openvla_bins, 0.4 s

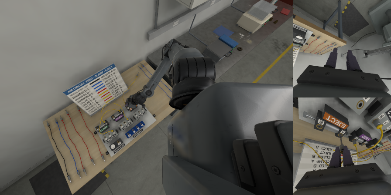R -165 56 892, -58 24 78, -14 92 -38, 12. L -155 591 564, -68 24 69, -24 82 -52, 31. Base. Head -87 67. Camera 965, 0 -39 -92

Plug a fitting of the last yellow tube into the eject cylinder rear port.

128 131 136 126 130 127 0 128 128 128 128 128 128 85 128 128 128 128 128
